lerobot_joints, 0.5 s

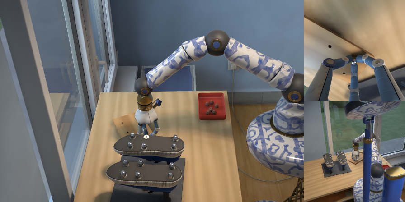R joints 20 58 25 74 -26 53 -106, 630 -54 31, 1 0 -100, -44 90 0, 12, tips 0 -14 146, 12 7 146, -13 7 145. Torso joints 588. Base. Camera 473 1354 1278, 7 -80 -60, -100 -5 -6
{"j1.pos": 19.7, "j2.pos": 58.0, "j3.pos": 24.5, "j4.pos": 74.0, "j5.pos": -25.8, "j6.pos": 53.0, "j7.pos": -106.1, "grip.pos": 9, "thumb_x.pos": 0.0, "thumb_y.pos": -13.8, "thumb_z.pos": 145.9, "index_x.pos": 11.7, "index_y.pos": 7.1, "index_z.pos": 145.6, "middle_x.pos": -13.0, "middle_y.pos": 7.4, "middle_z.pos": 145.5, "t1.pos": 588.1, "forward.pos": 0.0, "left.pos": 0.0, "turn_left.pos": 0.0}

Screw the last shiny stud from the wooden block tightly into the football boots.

{"j1.pos": 18.0, "j2.pos": 62.7, "j3.pos": 24.7, "j4.pos": 64.0, "j5.pos": -25.5, "j6.pos": 58.2, "j7.pos": -108.1, "grip.pos": 0, "thumb_x.pos": 0.0, "thumb_y.pos": -2.2, "thumb_z.pos": 140.1, "index_x.pos": -3.0, "index_y.pos": -1.8, "index_z.pos": 136.6, "middle_x.pos": 1.7, "middle_y.pos": -0.8, "middle_z.pos": 136.9, "t1.pos": 588.1, "forward.pos": 0.0, "left.pos": -0.1, "turn_left.pos": 0.0}
